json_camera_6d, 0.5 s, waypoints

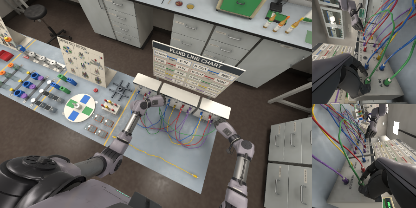R 431 129 812, 25 -36 90, -81 -58 -1, 1, tips 14 36 124, 21 59 125, 5 46 62, -12 44 56, -28 40 51. L 42 -38 872, 30 -39 87, -95 -11 28, 11, tips 15 -28 124, 22 -65 125, 5 -43 74, -11 -40 66, -27 -38 59. Base. Camera 926, 0 -36 -93
{"right": {"position": [0.431, 0.129, 0.812], "rotation": [-0.526, 0.728, 0.441, -0.813, -0.582, -0.010], "gripper": 0.001, "thumb": [0.014, 0.036, 0.124], "index": [0.021, 0.059, 0.125], "middle": [0.005, 0.046, 0.062], "ring": [-0.012, 0.044, 0.056], "little": [-0.028, 0.040, 0.051]}, "left": {"position": [0.042, -0.038, 0.872], "rotation": [0.016, 0.915, 0.402, -0.953, -0.108, 0.283], "gripper": 0.011, "thumb": [0.015, -0.028, 0.124], "index": [0.022, -0.065, 0.125], "middle": [0.005, -0.043, 0.074], "ring": [-0.011, -0.040, 0.066], "little": [-0.027, -0.038, 0.059]}, "base": [0.000, 0.000, 0.000]}

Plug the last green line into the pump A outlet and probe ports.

{"right": {"position": [0.433, 0.125, 0.813], "rotation": [-0.525, 0.727, 0.443, -0.813, -0.582, -0.009], "gripper": 0.000, "thumb": [0.019, 0.059, 0.115], "index": [0.019, 0.035, 0.114], "middle": [0.005, 0.046, 0.063], "ring": [-0.012, 0.043, 0.056], "little": [-0.027, 0.039, 0.051]}, "left": {"position": [0.042, -0.038, 0.872], "rotation": [0.016, 0.915, 0.402, -0.953, -0.108, 0.284], "gripper": 0.011, "thumb": [0.014, -0.028, 0.124], "index": [0.022, -0.065, 0.125], "middle": [0.005, -0.044, 0.073], "ring": [-0.012, -0.041, 0.065], "little": [-0.027, -0.038, 0.059]}, "base": [0.000, 0.000, 0.000]}
